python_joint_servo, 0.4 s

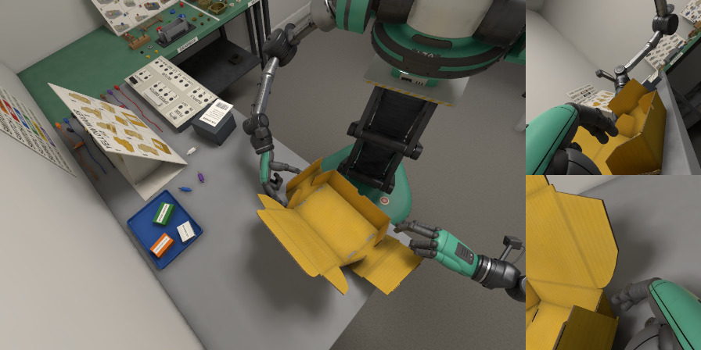R joints 14 50 -20 101 84 -46 48, 498 -174 861, -7 89 -45, 91 -13 -39, 96, tips 15 -8 123, 23 102 125, 6 103 125, -10 40 66, -21 39 59. L joints 43 46 -47 69 140 -77 -109, 487 159 870, 7 -69 -72, 16 72 -67, 71, tips 15 -4 124, 23 -90 126, 6 -90 125, -10 -40 66, -21 -39 60. Torso joints 266. Base. Camera 786 -1 1559, -36 -34 -87, -52 84 -12
right.servo_j([0.248, 0.868, -0.347, 1.759, 1.474, -0.811, 0.837])
right.gripper.move(0.096)
right.move_thumb(0.015, -0.008, 0.123)
right.move_index(0.023, 0.102, 0.125)
right.move_middle(0.006, 0.103, 0.125)
right.move_ring(-0.010, 0.040, 0.066)
right.move_little(-0.021, 0.039, 0.059)
left.servo_j([0.752, 0.798, -0.815, 1.210, 2.444, -1.351, -1.901])
left.gripper.move(0.071)
left.move_thumb(0.015, -0.004, 0.124)
left.move_index(0.023, -0.090, 0.126)
left.move_middle(0.006, -0.090, 0.125)
left.move_ring(-0.010, -0.040, 0.066)
left.move_little(-0.021, -0.039, 0.060)
torso.move(0.266)
base.move(0.000, 0.000, 0.000)

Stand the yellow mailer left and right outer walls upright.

right.servo_j([0.246, 0.869, -0.347, 1.760, 1.474, -0.810, 0.838])
right.gripper.move(0.095)
right.move_thumb(0.015, -0.008, 0.124)
right.move_middle(0.006, 0.102, 0.125)
right.move_ring(-0.010, 0.040, 0.065)
right.move_little(-0.021, 0.038, 0.058)
left.servo_j([0.991, 0.539, -0.898, 0.814, 2.368, -1.583, -1.810])
left.gripper.move(0.075)
left.move_thumb(0.015, -0.002, 0.124)
left.move_index(0.023, -0.091, 0.126)
left.move_middle(0.006, -0.092, 0.125)
left.move_ring(-0.009, -0.040, 0.066)
left.move_little(-0.022, -0.039, 0.060)
